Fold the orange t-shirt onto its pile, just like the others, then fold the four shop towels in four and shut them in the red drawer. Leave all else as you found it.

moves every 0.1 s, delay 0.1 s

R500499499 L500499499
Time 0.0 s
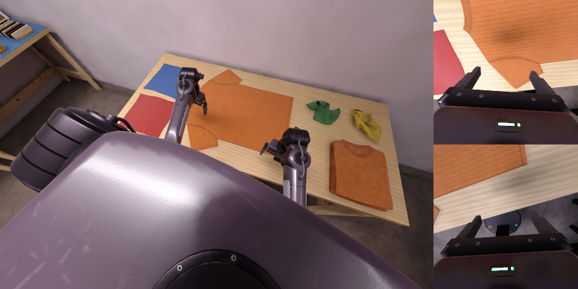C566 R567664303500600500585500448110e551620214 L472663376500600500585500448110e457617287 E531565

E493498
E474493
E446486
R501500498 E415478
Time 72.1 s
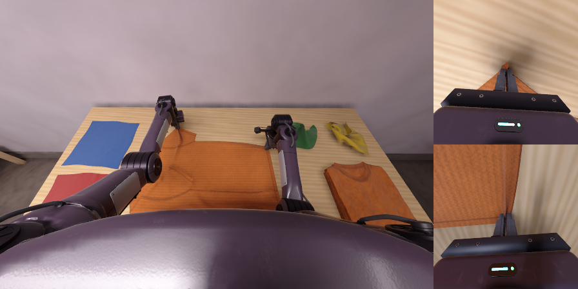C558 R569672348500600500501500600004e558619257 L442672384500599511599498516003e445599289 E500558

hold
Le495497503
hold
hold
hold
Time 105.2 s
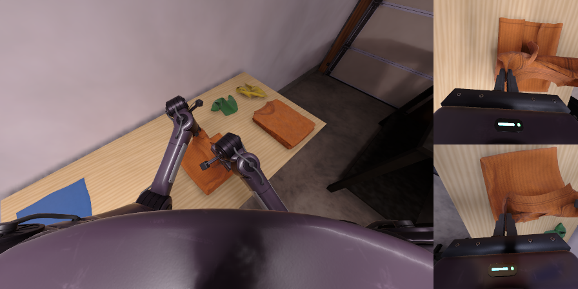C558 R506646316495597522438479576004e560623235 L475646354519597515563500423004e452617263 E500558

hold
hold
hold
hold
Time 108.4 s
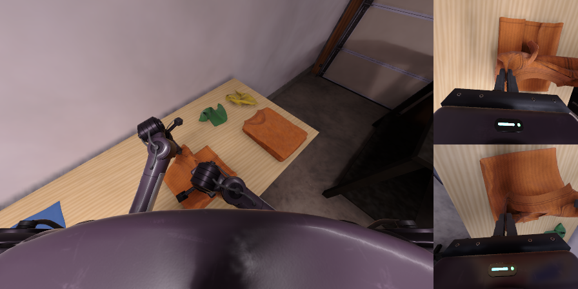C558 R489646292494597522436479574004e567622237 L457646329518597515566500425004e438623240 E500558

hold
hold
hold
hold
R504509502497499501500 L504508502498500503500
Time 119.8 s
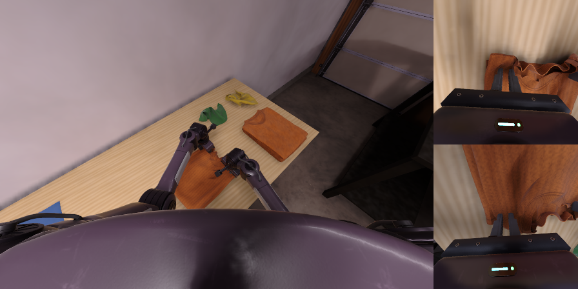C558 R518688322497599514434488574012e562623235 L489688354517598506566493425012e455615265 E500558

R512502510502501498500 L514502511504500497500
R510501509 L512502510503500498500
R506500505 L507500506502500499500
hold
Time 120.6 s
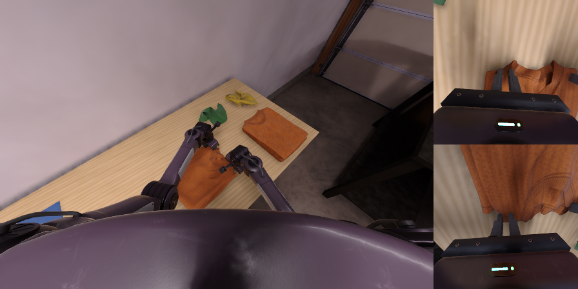C558 R524689327500599516435488575012e564623238 L495689359521597512566495425012e457613269 E500558

hold
R500501500499500499500 L500500499
R499503501497500499500 L499502498500500502500
R498503501496500499500 L499503498499500503500
R497503502495499499500 L499504499499500503500
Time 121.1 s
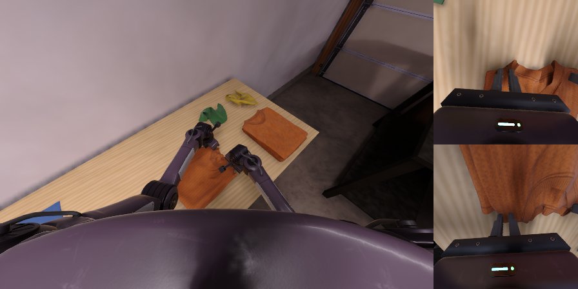C558 R524690327501599513435491575012e563623239 L495690359519597512566496425012e457613270 E500558

R498504502495499498500 L499504499499500503500
R498504502495500498500 L498504498499500504500
R498503501 L499503498
R499502500499500500500
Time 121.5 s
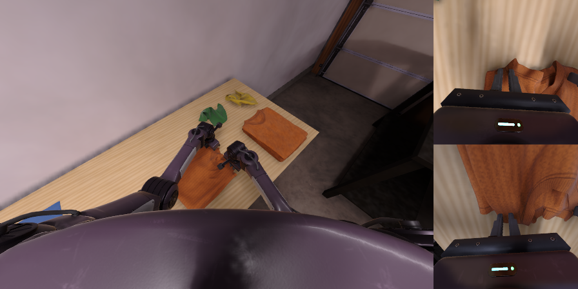C558 R523692329503600505434498575012e559622244 L495691359514598510566498425012e457612272 E500558

hold
hold
R502502496 L498502499
R505502493 L497502500
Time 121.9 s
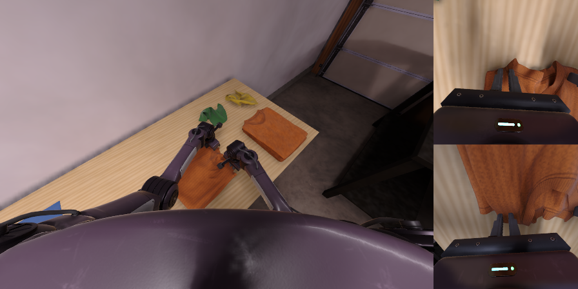C558 R523692329503600505434498575012e558622245 L495691360514598510566498425012e457611273 E500558

R507502491 L497502501
R507502490 L497502501
R507502490 L497502501
R508502491 L496501501
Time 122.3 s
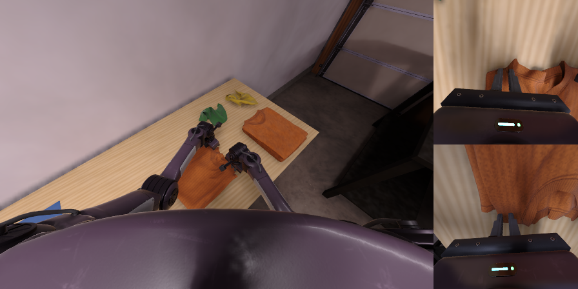C558 R525692326502600505434498575012e559623242 L494691361514598510566498425013e457611274 E500558

R508502491 L496501501
R507502491 L496502502
R507502491 L496501502
R507501491 L496501501
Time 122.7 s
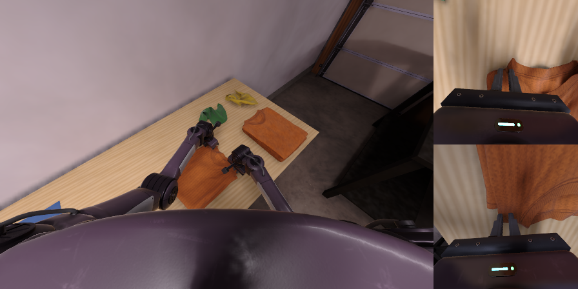C558 R528692323502600505434497575012e561623238 L493691362514598510566498425013e456610275 E500558

hold
R502502496
hold
hold
R499488496500500500538 L498489498499500499538
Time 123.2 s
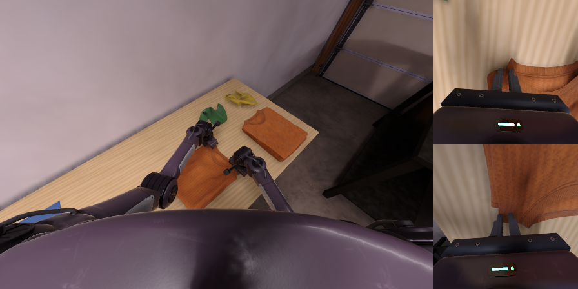C558 R529692321502600505434497575012e562623236 L493691362514598510566498425013e456610275 E500558

R497476494502500501500 L496477497498500499500
R491475491503500503500 L491474494496500499500
R485480487503500504500 L484479490493501500500
R480484485504500505500 L478485488491501501500
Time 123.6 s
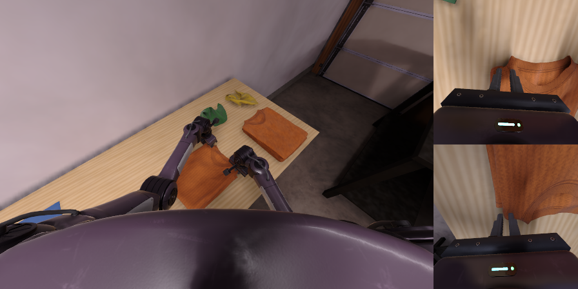C558 R528684319500600508434494575012e561623231 L490684361515599507566495425025e456611272 E500558

R479488485504500505500 L476489488490501501500
R486494490502500503500 L485493492
L495497496498500500500
hold
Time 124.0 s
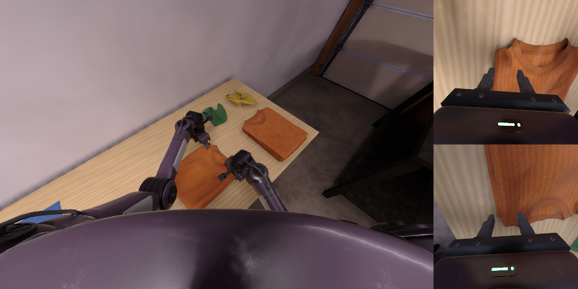C558 R520679314494599513435487574050e561622225 L482679357515599495565487425051e456611273 E500558

R500500499
R500500499500500500507 L500500499500500500507
R500505499 L500505500500500501500
R500511499 L500511500
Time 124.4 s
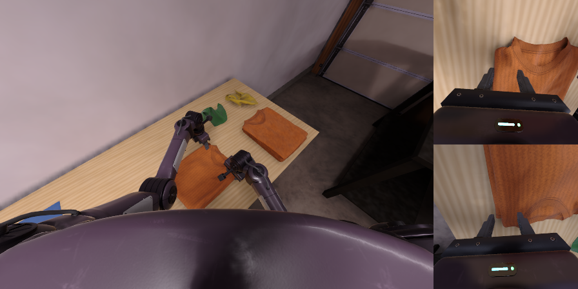C558 R520679314494599512435487574050e561622225 L482679357515599494565486426051e456611273 E500558

R500513500 L499513500499500501500
R500514500 L499513500
R500513500 L500512500500501501500
R500513499501499500500 L500512499500501501500
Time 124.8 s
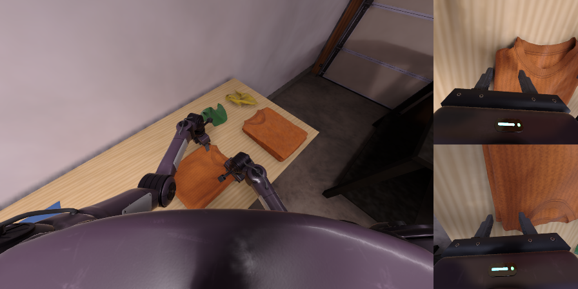C558 R520685314494599512435487575057e563622226 L482685357513599493565486426058e455610275 E500558

R500513499 L499512500
R500512499 L499512499499500501500
R500507499 L499507499
hold
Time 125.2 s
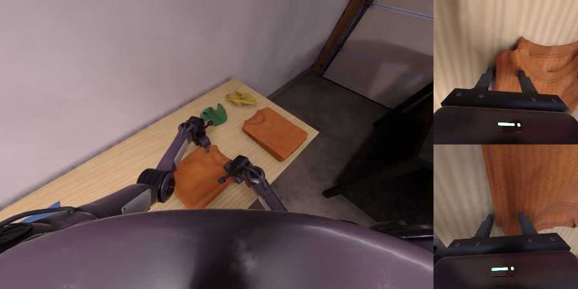C558 R520691314494599513434486574057e565622228 L482691357512599492565486425058e454607279 E500558

R500500499
hold
hold
hold
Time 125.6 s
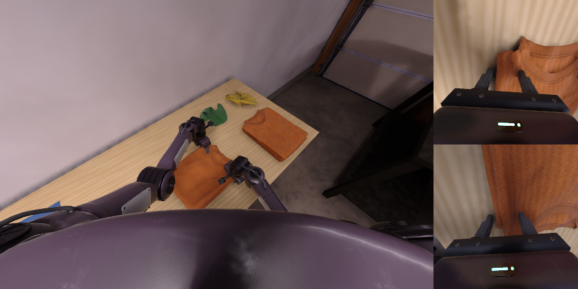C558 R520691314494599513434486574057e565622228 L482691357511599492565486425058e454607279 E500558

R499500500
hold
R499501499
hold
R500500499
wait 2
R500501499 L500500499
hold
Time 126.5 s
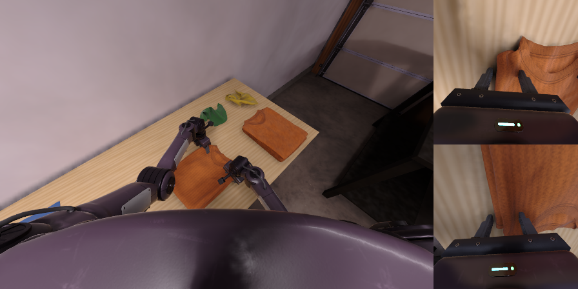C558 R520692314494599513434486574057e565622228 L482691357511599492565486425058e454607279 E500558

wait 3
R499501499500500500493 L499499499500500500492
hold
hold
L500500498
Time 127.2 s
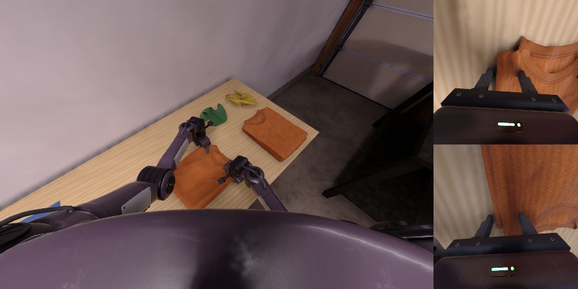C558 R520692314494599513434486574057e565622228 L482691358511599492565486425058e454607280 E500558

hold
hold
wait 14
R500501499499500500490 L499499499500500500493
R500501500499500500490 L500499498
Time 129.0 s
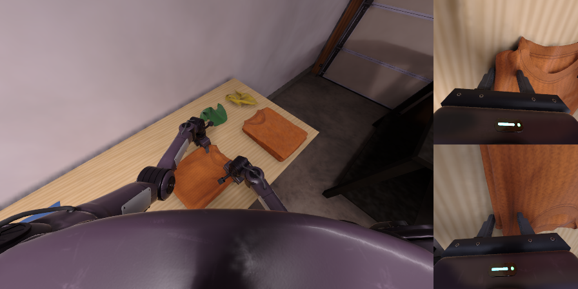C558 R520692314493599513434486574050e565622228 L482692357511599492565486425050e454607280 E500558

R499501500500500500490e495500501 L501500497501500500486
R498500501 L502500497
R498501501500500499490 L502499497500500500490
R498501501500500499490 L501500497
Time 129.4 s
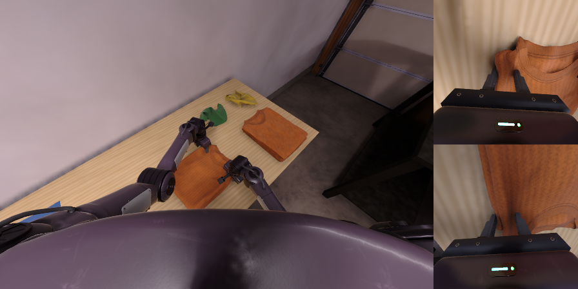C558 R519692315493599513434485574040e563623228 L482692357512599492565486425036e454608279 E500558

R498500501500500500490 L501500497500500500490
R498500501500500500490 L502500496
R498501502 L502500496500500500492
R498501502499500499490 L502500497
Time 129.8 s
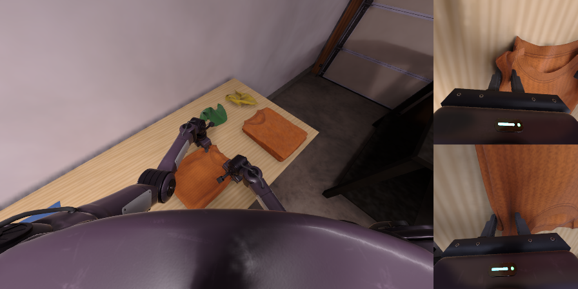C558 R518692316493599513434485574033e563623229 L483691356512599492565486425021e455608278 E500558

R498501501499500500490 L501501497501500500493
R498501500500500500490 L502501497
R499501500500500499490 L502501496500500500495
R499502501499500499492 L502501496500500500495
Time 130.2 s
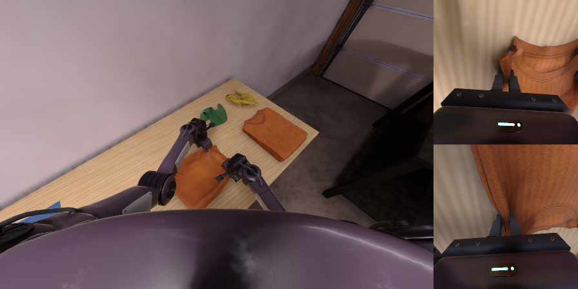C558 R517691317493599513435485574015e562623230 L484691355512599492565486425011e455609277 E500558

R498502501499500500494 L502501496500500500495
R498502500500499500495 L502501496
R498502500500499500495 L503500496
hold
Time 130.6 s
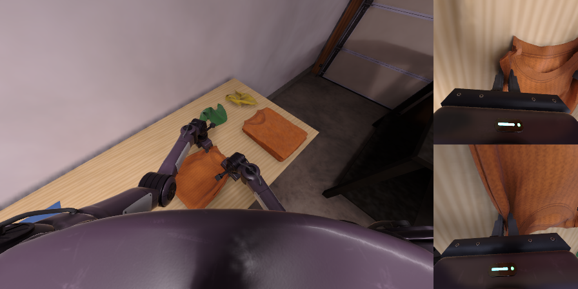C558 R516691318493599513434485574008e562623232 L485691354512599492565486425009e455610276 E500558

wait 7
L500501498
hold
hold
hold
hold
Le495497507
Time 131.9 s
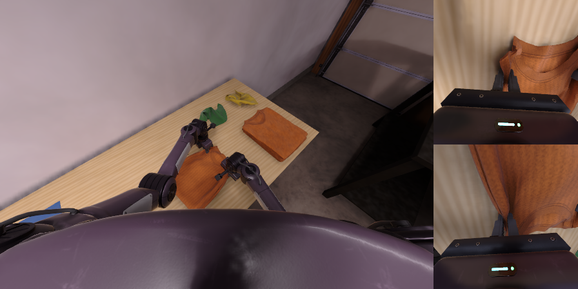C558 R516691318493599513434485574008e562623232 L485691354512599492565486425009e455610275 E500558

Le492494511
Le491492513
Le492491514
Le492490515
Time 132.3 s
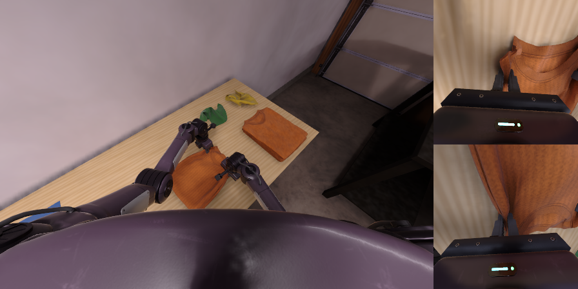C558 R516691318493599513434485574008e562623232 L485691354511599492565487425009e452608278 E500558

R500500498500500499500 L500498498e493492512
R499491497501500497500 L499488497501499498500e493501500
R497481496503500496500 L498478496503499496500e494509488
R497475496504500495500 L497473495504500495500
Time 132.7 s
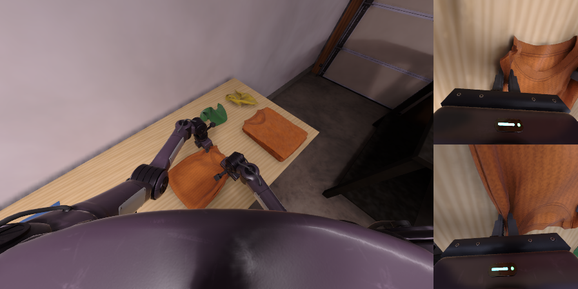C559 R516688317496599514434486574008e563623232 L485688353513599494565487425009e449607280 E500558

R497472496505499495500 L496472494504500495500
R498473496505498495500 L496474493505498495500
R499475496505496495500 L495475492505496494500
R499476497505495495500 L494475491505496494500
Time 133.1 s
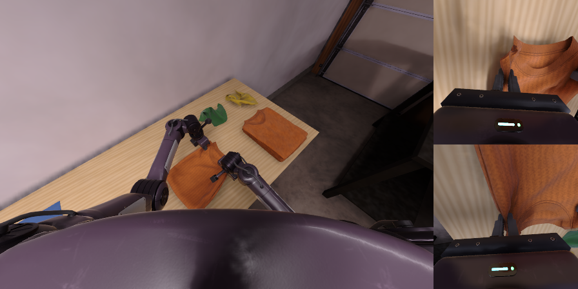C558 R515677316503598522431486571008e571622234 L483676351521598501565487425009e449613272 E500558

R499479496504496495500 L494478492504496495500
R499487497 L496487495
L499495498501499499500
hold
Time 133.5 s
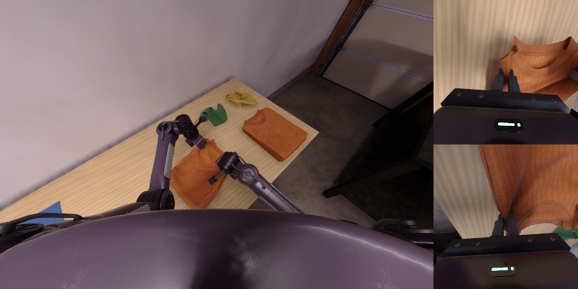C558 R514670315507596527427487567008e576620239 L481669349527596507568487428009e454616265 E500558

L500500499500500500500
hold
hold
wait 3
Le495499505
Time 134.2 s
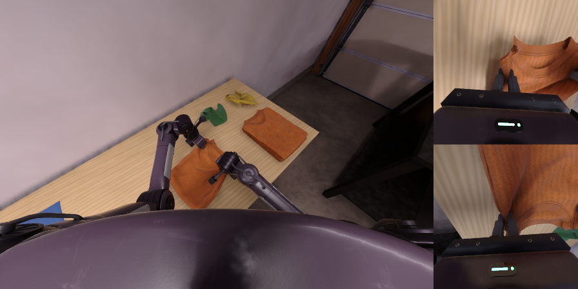C558 R514670315507596526427487567008e576620239 L481669349527596507568487428009e454616265 E500558

Le488497509
Le482496513
Le479495514
L499499499e477494514
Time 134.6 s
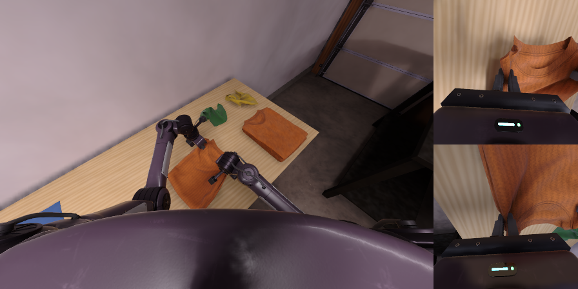C558 R514670315507596526427487567008e576620239 L481669349527596507568487428009e449615267 E500558

Le476493514
Le475492513
Le475490513
Le476489513
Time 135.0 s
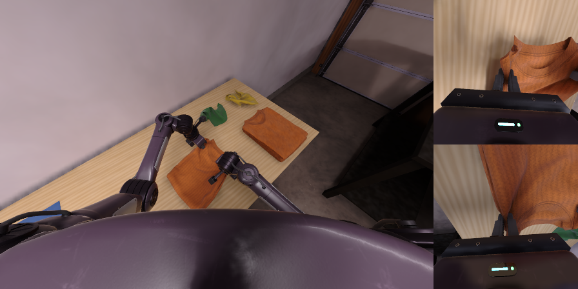C558 R514670315507596526427487567008e576620238 L481669349526596507568487428009e439613272 E500558

Le477488513
Le478486513
Le479485513
Le481484513
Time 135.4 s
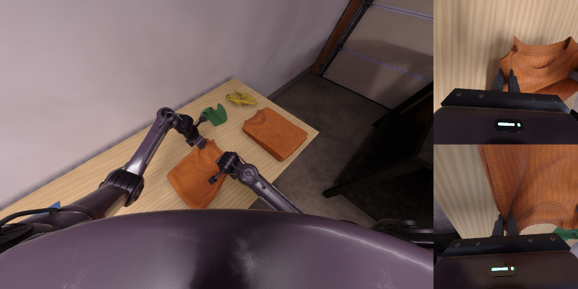C558 R514670315507596526427487567008e576620238 L481669349527596507568487428009e429608277 E500558

Le482483514
Le483481514
Le485481514
Le488480514
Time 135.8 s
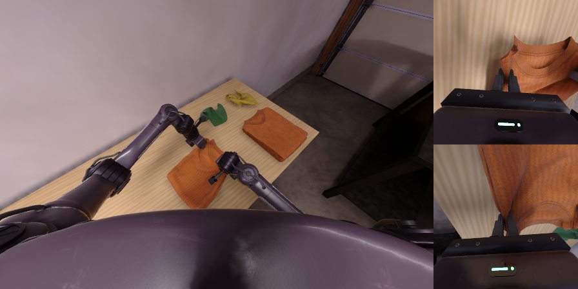C558 R514670315507596526427487567008e576620238 L481669349527596507568487428009e420601282 E500558

Le489479514
Le491478514
Le492478514
Le495478514
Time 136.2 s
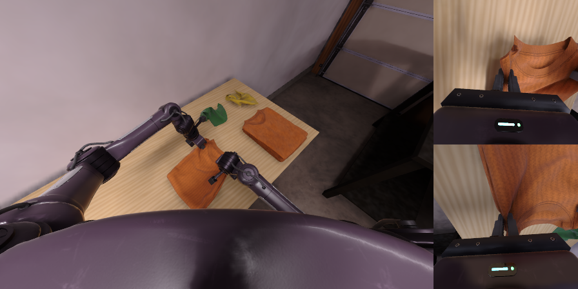C558 R514670315507596526427487567008e576620238 L481669348527596507568487428009e415592288 E500558

Le496477513
Le498477513
Le499477513
Le501476513
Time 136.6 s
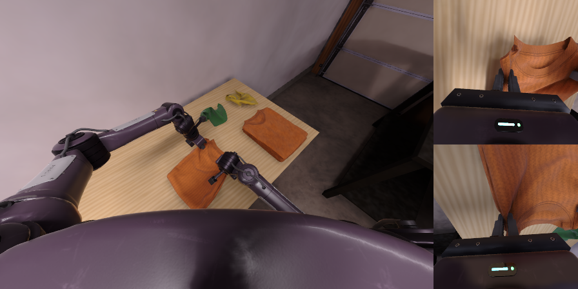C558 R514670315507596526427487567008e576620238 L481669349527596507568487428009e412582293 E500558

Le503475513
R501495500502498499500 L499495498501498499500e499478509
R503484501504494497500 L497483494504495497500e483485497
R504473503506491495500 L495473491506492495500
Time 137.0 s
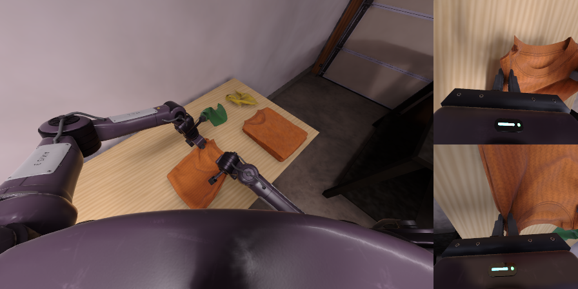C558 R514669315507596527427487567008e577620239 L481669348527596508569487429009e411571298 E500558

R503468502507490495500 L494468490507490495500
R504468503507490494500 L494468491507490495500
R505470504507490494500 L495469491507490494500
R505470506507490495500 L496470491507489495500
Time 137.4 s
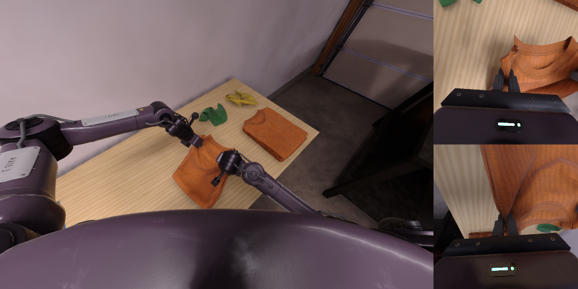C558 R516656317510592538417487554008e584617244 L479656345532592522577488437009e398567291 E500558

R505472507507489496500 L497472491507489496500
R506473507507488497500e511493504 L498473491507489497500
R506473507506488497500e509494501 L498473490506489497500
R506473508506488497500e506497499 L498473490506489497500
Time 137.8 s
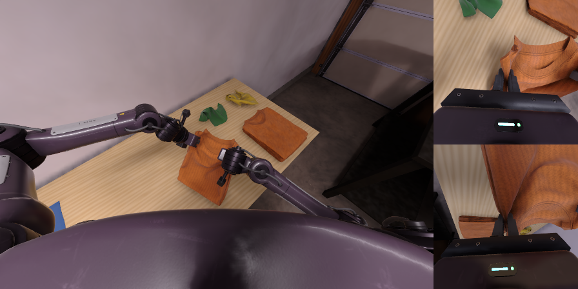C558 R518644320509587549409488538008e589614247 L477643341533587537586489449009e389565282 E500558

R506473508507488497500e505498497 L498473491507489497500
R505473508507488498500 L499473491507488497500
R504473508506488499500 L500472490506488498500
R504473508505488499500 L502472490505488499500e504493508
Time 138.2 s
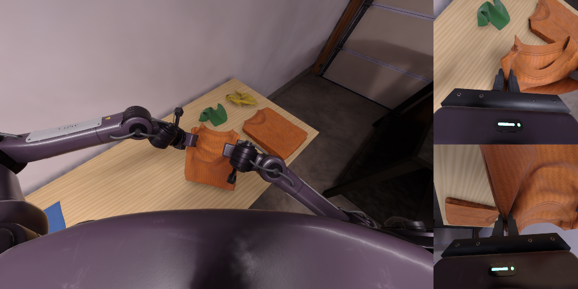C558 R521632324503581558403489520008e592613245 L476632338529581551593489464009e384563278 E500558

R504472509506488499500 L502473490505487500500e509493515
R504472510506487499500 L502474489505487500500e514493520
R504472510506487499500 L502473488505487500500
R503476507505489500500 L501476490504489500500
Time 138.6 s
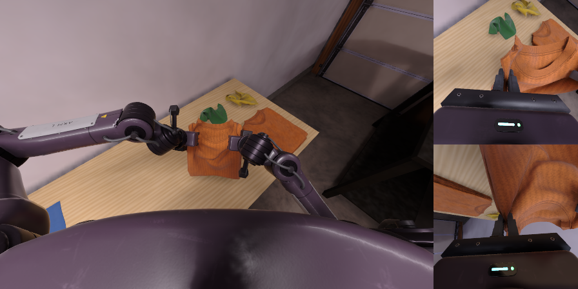C558 R522620329492576564401489501008e583618236 L476620333520576562598490481008e387560283 E500558

R502486503 L500486495502493500500
R501496500501498499500
hold
L501499499500500500500
